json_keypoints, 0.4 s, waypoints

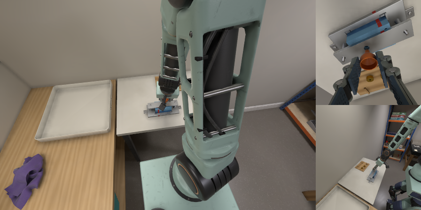R 415 -3 120, 37 -8 -93, 22 98 0, 32. Base. Camera -10 122 713, 55 -10 -83, -19 -98 0
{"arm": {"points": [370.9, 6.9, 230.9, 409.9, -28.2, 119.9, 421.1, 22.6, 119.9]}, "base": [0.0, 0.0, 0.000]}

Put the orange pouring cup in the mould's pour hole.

{"arm": {"points": [370.3, 6.4, 228.9, 409.6, -27.0, 117.9, 420.1, 20.3, 117.9]}}
